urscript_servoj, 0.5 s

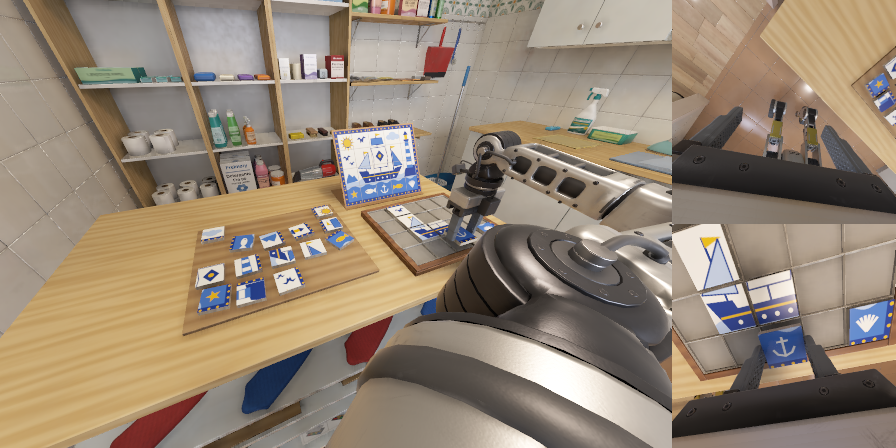R joints 99 130 -92 103 -94 96 2, 123 -613 49, 0 0 -100, -49 -87 0, 54. L joints 128 39 -99 105 -58 98 -115, 377 145 246, 0 0 -100, 0 -100 0, 110. Torso joints 383. Base. Head -52 36. Camera 94 -69 393, 50 -64 -58, -78 -62 0
servoj([1.7255, 2.2655, -1.6054, 1.7919, -1.6484, 1.6709, 0.0417]) # right
rq_move(130) # right
servoj([2.2347, 0.6874, -1.7204, 1.8274, -1.0081, 1.7102, -1.9993]) # left
rq_move(0) # left
set_torso([0.383])
set_base([0.000, 0.000, 0.0000])
set_head([-0.9023, 0.6212])

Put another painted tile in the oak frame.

servoj([1.7259, 2.2681, -1.6553, 1.7829, -1.6600, 1.6219, 0.0255]) # right
rq_move(151) # right
